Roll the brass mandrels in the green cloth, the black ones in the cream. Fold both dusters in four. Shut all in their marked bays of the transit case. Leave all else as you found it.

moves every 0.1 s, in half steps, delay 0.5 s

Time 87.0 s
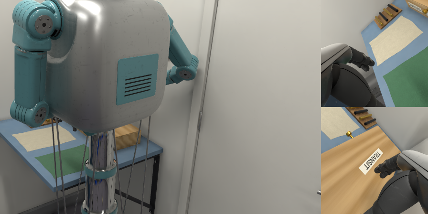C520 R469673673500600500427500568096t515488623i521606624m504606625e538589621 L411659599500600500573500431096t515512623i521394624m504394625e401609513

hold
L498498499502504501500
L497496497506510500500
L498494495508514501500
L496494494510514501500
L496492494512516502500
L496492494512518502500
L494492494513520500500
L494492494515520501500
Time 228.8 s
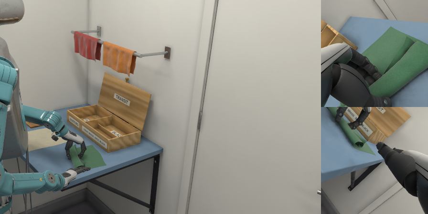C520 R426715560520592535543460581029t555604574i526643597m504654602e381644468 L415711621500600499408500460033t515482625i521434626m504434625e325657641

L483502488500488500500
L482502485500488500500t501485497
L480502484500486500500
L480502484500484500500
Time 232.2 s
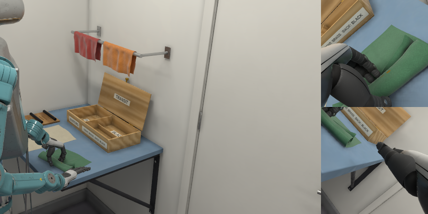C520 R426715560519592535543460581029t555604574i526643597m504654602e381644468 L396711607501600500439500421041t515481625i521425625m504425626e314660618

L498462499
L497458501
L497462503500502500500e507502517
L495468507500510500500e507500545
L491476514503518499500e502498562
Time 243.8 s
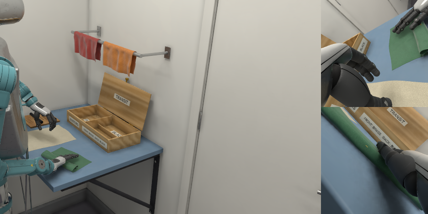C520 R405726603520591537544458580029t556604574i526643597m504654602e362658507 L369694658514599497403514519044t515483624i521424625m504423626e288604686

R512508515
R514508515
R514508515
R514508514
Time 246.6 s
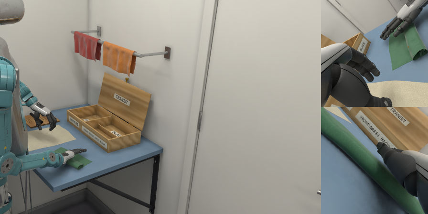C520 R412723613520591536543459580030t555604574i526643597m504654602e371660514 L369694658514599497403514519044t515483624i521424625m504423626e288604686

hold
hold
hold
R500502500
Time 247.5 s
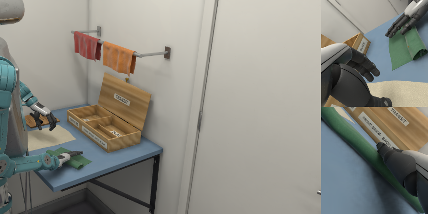C520 R408724609520591536543459580030t555604574i526643597m504654602e367659512 L369694658514599497403514519044t515483624i521424625m504423626e288604686

hold
hold
Rt500499502
hold
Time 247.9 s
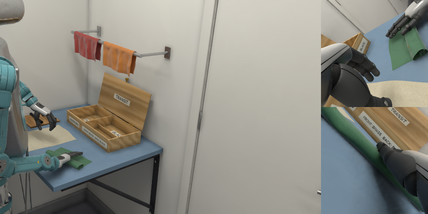C520 R408725609520591536543459580029t555604574i526643597m504654602e366659512 L369694658514599497403514519044t515483624i521424625m504423626e288604686

Rt501499503
hold
hold
R502506501
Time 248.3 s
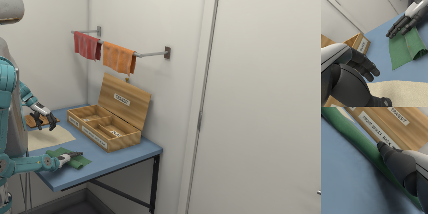C520 R408726610520591537544458580029t555604573i526643597m504654602e366659512 L369694658514599497403514518044t515483624i521424625m504423626e288604686

R504506506t499499502
R509506510
R511506512t499499503
R510508514
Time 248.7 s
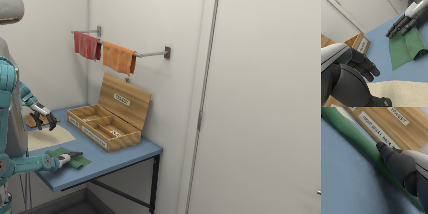C520 R408725610520591537544458580029t556604574i526643597m504654602e366659512 L369694658514599497403514518044t515483624i521424625m504423626e288604686

R510508514
R512508513
R512506513t501499501
R514508515
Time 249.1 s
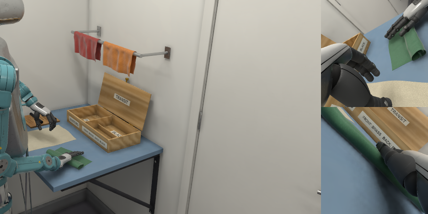C520 R410725611520591537543458580030t556604574i526643597m504654602e367659514 L369694658514599497403514519044t515483624i521424625m504423626e288604686

R514508515
R512508515e520500516
R512506515
R514506515
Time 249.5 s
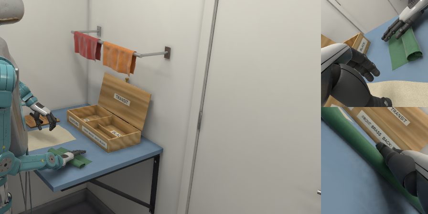C520 R411725615520591537543458580030t556604575i526643597m504654602e369660517 L369694658514599497403514519044t515483624i521424625m504423626e288604686

R514508515e517500519
R512508515t500500501
R500500500500500500500
Rt501499500
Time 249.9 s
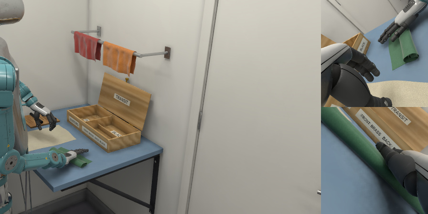C520 R414725618520591537543458580030t556604575i526643597m504654602e373660520 L369694658514599497403514519044t515483624i521424625m504423626e288604686

Rt499500500
hold
Rt499501500
hold
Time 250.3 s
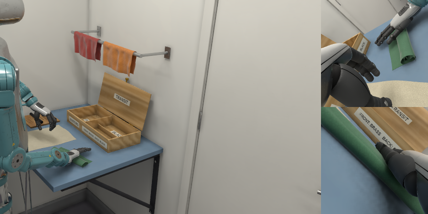C520 R416725622519591537544458580030t557603575i526643597m504654602e376660523 L369694658514599497403514518044t515483624i521424625m504423626e288604686

R500496500
R500486500
R499482497500498500500
R496486494500492500500t500500499
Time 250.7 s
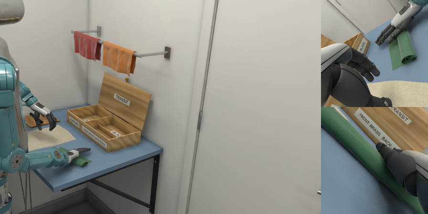C520 R416725621519591537544458580030t555603575i526643597m504654602e376660522 L369694658514599497403514518044t515483624i521424625m504423626e288604686

R498492489500486500500
R500496483500482500500
R500498483500482500500
R496500486500484500500
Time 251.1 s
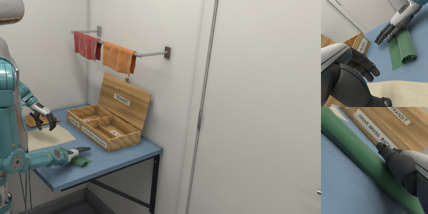C520 R416723621519591537543458580030t555604575i527643597m504654602e377660521 L369694658514599497403514518044t515483624i521424625m504423626e288604686

R495506490500488500500
R496514492
R497514497
R498506499
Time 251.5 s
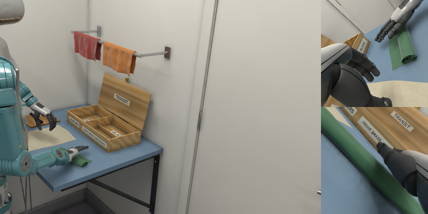C520 R415722618516591538535458584030t555604574i526643597m504654602e385660515 L369694658514599497403514519044t515483624i521424625m504423626e288604686

hold
hold
hold
R500502500
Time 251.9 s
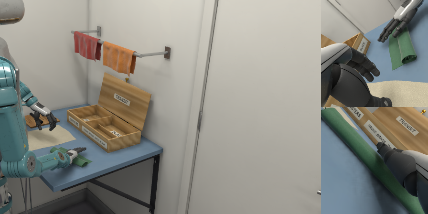C520 R414724616513591539529458586030t555604574i526643597m504654602e391659512 L369694658514599497403514519044t515483624i521424625m504423626e288604686

R500506500
R500506500
R500506500
R500506500
R501508498
R501508498
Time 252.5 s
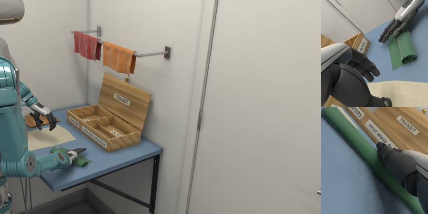C520 R414724616513591539529458586030t555604574i526643597m504654602e390659512 L369694658514599497403514519044t515483624i521424625m504423626e288604686

R501508498t500499502
hold
Rt501499503
hold
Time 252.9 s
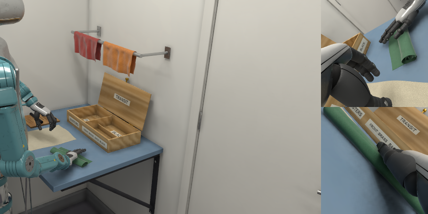C520 R414725616513591540529458586029t555604573i526643597m504654602e389659513 L369694658514599497403514519044t515483624i521424625m504423626e288604686

hold
Rt501498503
R503506503t498499503
R508506507t499498503
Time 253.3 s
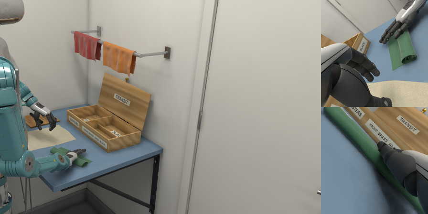C520 R414726616513591540529458586029t555605573i526643597m504654602e389659513 L369694658514599497403514519044t515483624i521424625m504423626e288604686

R509508510t500498503
R511508512t500498503
R511508512
R512508515
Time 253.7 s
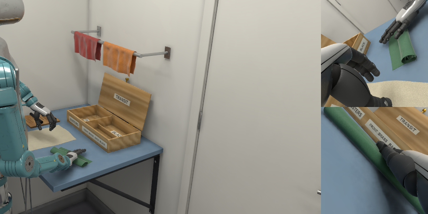C520 R414726616513591540529458586029t557604573i526643597m504654602e389659513 L369694658514599497403514518044t515483624i521424625m504423626e288604686

R512508513
R512508513
R512508513t500499502
R512508513
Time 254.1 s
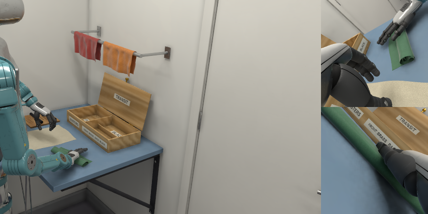C520 R416725619513590541529457586030t556604574i526643597m504654602e390659515 L369694658514599497403514519044t515483624i521424625m504423626e288604686

R512508513
R512508513
R511506512
R511506512
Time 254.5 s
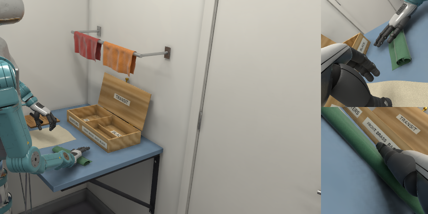C520 R418725622512591541529458586030t556603575i526643597m504654602e392659519 L369694658514599497403514518044t515483624i521424625m504423626e288604686

R511508512t499500500
R509508510
hold
Rt501500500
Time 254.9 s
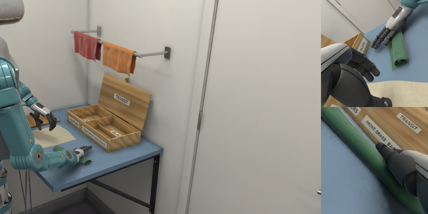C520 R420725625513591540529458586030t556603576i526643597m504654602e394658523 L369694658514599497403514519044t515483624i521424625m504423626e288604686

Rt502500500
hold
hold
hold
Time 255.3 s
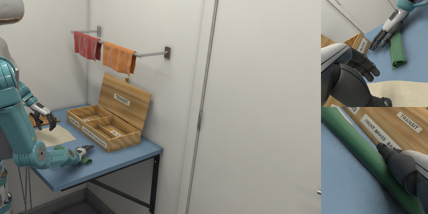C520 R422726628512591540529458586030t554604575i526643597m504654602e395657527 L369694658514599497403514519044t515483624i521424625m504423626e288604686

hold
hold
hold
hold
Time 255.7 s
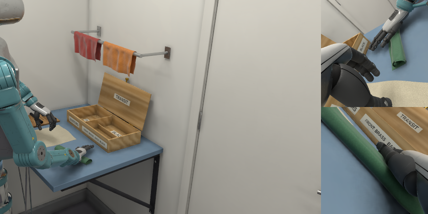C520 R422726628513591540529458586029t556604574i526643597m504654602e395657527 L369694658514599497403514518044t515483624i521424625m504423626e288604686

hold
hold
hold
hold
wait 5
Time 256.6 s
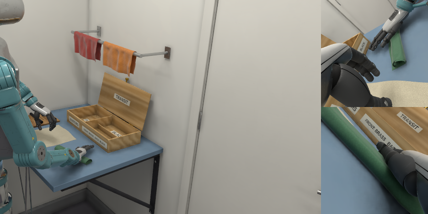C520 R422726628513591540529458586029t556604574i526643597m504654602e395657527 L369694658514599497403514519044t515483624i521424625m504423626e288604686

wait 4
R501494498
R499488496
R498486495
R494488492
R491490484498500499500
R487494476
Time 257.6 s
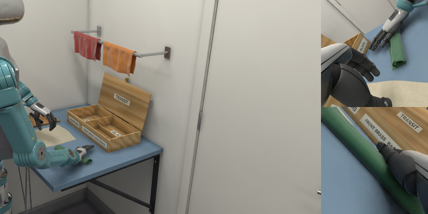C520 R422726628513591540529458586029t556604574i526643597m504654602e395657527 L369694658514599497403514519044t515483624i521424625m504423626e288604686

R487498476
R490500481
R493508489
R496514494
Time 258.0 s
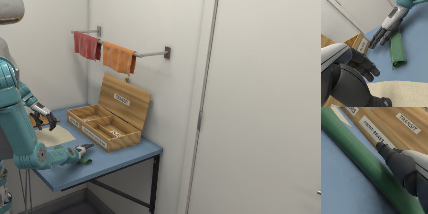C520 R422723627513591539529458586030t556604575i526643597m504654602e397657523 L369694658514599497403514518044t515483624i521424625m504423626e288604686

R496512499
hold
R500500500
hold
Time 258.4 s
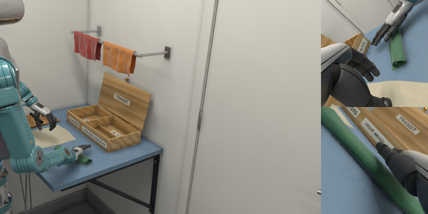C520 R419722622513591539529459587030t556604575i526643597m504654602e396658518 L369694658514599497403514519044t515483624i521424625m504423626e288604686

hold
R500502500
R500504500
R500506500
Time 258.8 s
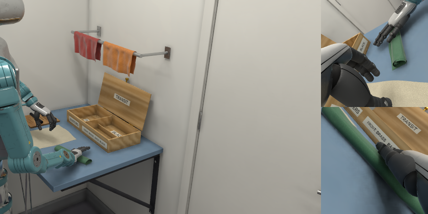C520 R418724621513591539529459587030t556604575i526643597m504654602e394658518 L369694658514599497403514519044t515483624i521424625m504423626e288604686

R500506500
R501508498
R501510498498500499500
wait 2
Rt500499502
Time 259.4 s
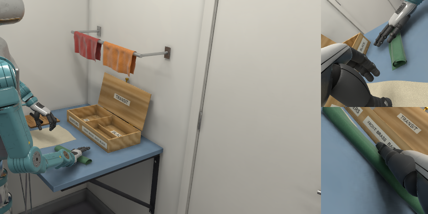C520 R418725621513591539529459587030t556604575i526643597m504654602e393658519 L369694658514599497403514519044t515483624i521424625m504423626e288604686

hold
hold
R500506500t501498502
R505506504
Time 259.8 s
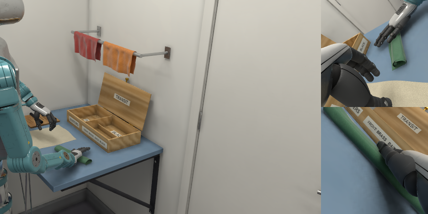C520 R418725621513591539529459586029t556605573i526643597m504654602e393659519 L369694658514599497403514519044t515483624i521424625m504423626e288604686

R507508509t500498503
R509508512
R511508512
R511508512t500498503
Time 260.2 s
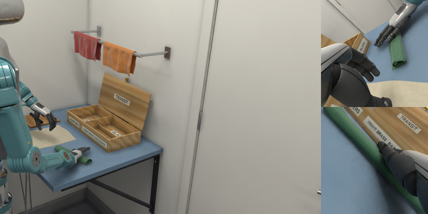C520 R418725621513591539529459586029t556605573i526643597m504654602e393659519 L369694658514599497403514518044t515483624i521424625m504423626e288604686

R511508512
R512510513
R512510513t501498503
R512508513t502498503
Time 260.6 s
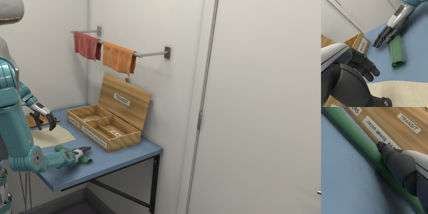C520 R419725623513591540529458586029t556604574i526643597m504654602e394658521 L369694658514599497403514519044t515483624i521424625m504423626e288604686

R511508512
R511508512t499499502
R513508511
R512508513
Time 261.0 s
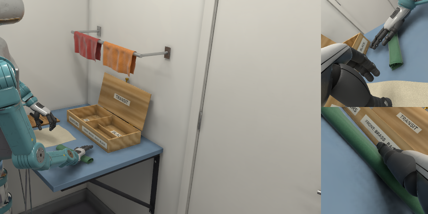C520 R422725627513591540529458586029t555604574i526643597m504654602e395657525 L369694658514599497403514519044t515483624i521424625m504423626e288604686

R511506512t500500501
R509506510t499500500
R506508506t499501500
R506508502t499501499
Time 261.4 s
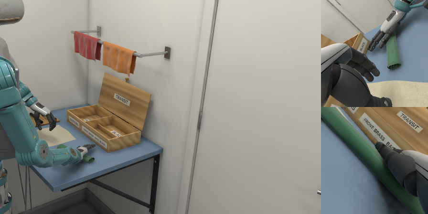C520 R424725630513591539529459586030t557603575i526643597m504654602e397656529 L369694658514599497403514518044t515483624i521424625m504423626e288604686

hold
Rt500500499
hold
R501502496t501500500 L503500499t500503500i500497500m500498500
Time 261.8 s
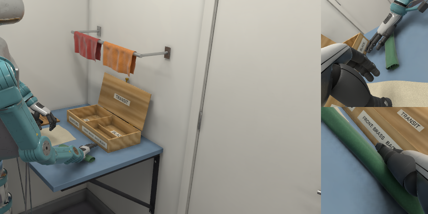C520 R426725633513591539529459587031t555603576i526643597m504654602e398655533 L369694658514599497403514518044t515483624i521424625m504423626e288604686

R499486496501502498500 L510500497500496500500t500508500i500492500m500492500
R500470494t501500500 L515500493499490502500t500509500i500491500m500491500
R500466489503500499500 L520500490499488502500
R499472478 L524500492500486500500
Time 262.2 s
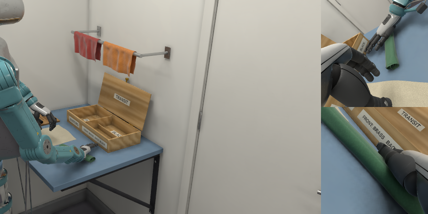C520 R426725633513591539529459587029t554604575i526643597m504654602e398655534 L369694658514599497403514519044t515483624i521424625m504423626e288604686

R498478463 L527500490500486500500
R501482449 L527500488499484502500
R502486435 L530500487499484502500
R501488424 L532500488502482501500
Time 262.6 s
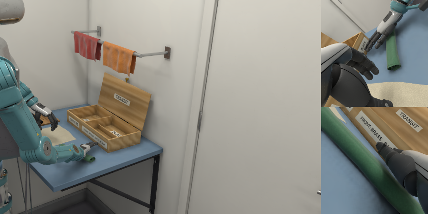C520 R426722633514591538529459586030t556604575i526643597m504654602e400655531 L371694657513599498402514515056t515489624i521417626m504417626e288605685

R503488418 L532500488502482501500
R505490419 L532500488499482502500
R506492424 L532500486499482502500
R506492428 L534500487499480502500
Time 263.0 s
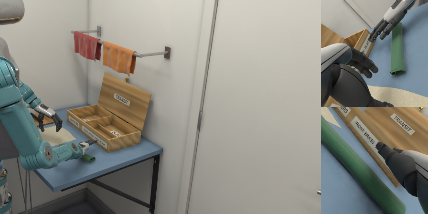C520 R426717625514591539529458586030t556604575i526643597m504654602e403656519 L376694655513599498401513504062t515492624i521415626m504414626e290612684

R506492430 L534500487499480502500
R506492430 L532500486502482501500
R507494431 L532500488502482501500
R509494433 L532500488499482502500
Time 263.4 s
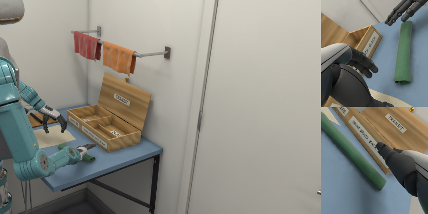C520 R427714608514591539529458586030t556604575i526643597m504654602e405654502 L383694652512599500401512491062t515492624i521415625m504414626e293621681

R507496437 L529500489499484502500
R506496441 L529498489502484501500
R507498443 L527500490502484501500
R508500448 L524500492499486502500
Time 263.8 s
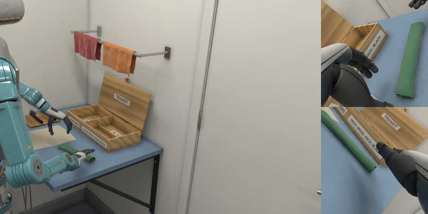C520 R428712592514591539529458586030t556604575i526643597m504654602e404650487 L390694649510599502403510477062t515492624i521415625m504414626e298631676

R508500454 L522500491499488502500
R506500464 L518500491500490500500
R503500480
hold
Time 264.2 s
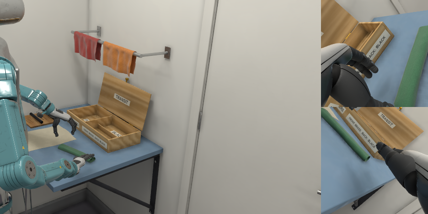C520 R430711578514591539529458586030t556604575i526643597m504654602e403645476 L397694647509600503407509465062t515492624i521415625m504414626e305639670

hold
L500500500
R500500500 L503500499500498500500t500496500i500503500m500504500
L512502491499492502500t500495500i500502500m500501500
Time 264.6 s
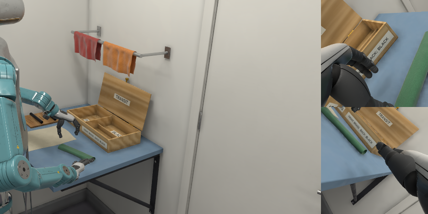C520 R432711568514591539529458586030t556604575i526643597m504654602e401641469 L402694645508600503411508456062t515492624i521415625m504414626e310644666

L521506484499484504500t500491500i500504500m500502500e532520475
L527510478497478503500t500499500i500501500e542526466
L529512478497476503500t500496500i500503500m500503500e542530458
L528516476497474503500t500503500i500501500m500502500
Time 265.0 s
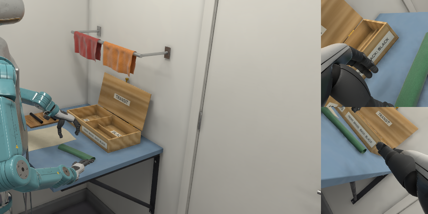C520 R432711568514591539529458586030t556604575i526643597m504654602e400641469 L402694645508600504411509456062t515492624i521415625m504414626e310644665

L527518478499472504500
L524522481498470506500i500499500
L521526484496470505500
L515528486497476503500
